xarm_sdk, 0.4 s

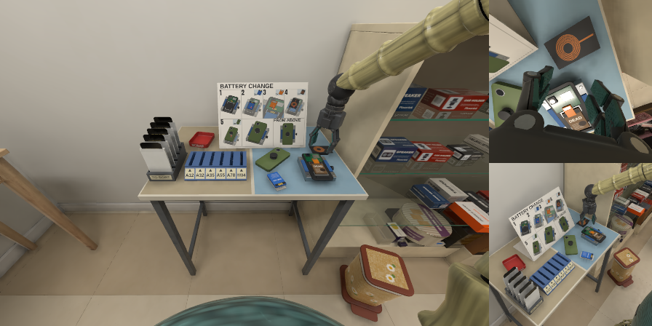R 703 -414 75, -1 2 -100, -78 -62 0, 69. Base. Camera 135 -11 468, 77 -10 -63, -12 -99 0
arm.set_servo_cartesian([702.8, -413.6, 74.7, -179.8, 1.0, -51.6])
arm.set_gripper_position(520)
base.move(0.0, 0.0, 0.0)

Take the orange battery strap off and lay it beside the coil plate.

arm.set_servo_cartesian([655.8, -377.7, 72.9, -180.2, 2.2, -20.1])
base.move(0.2, 0.0, 0.0)
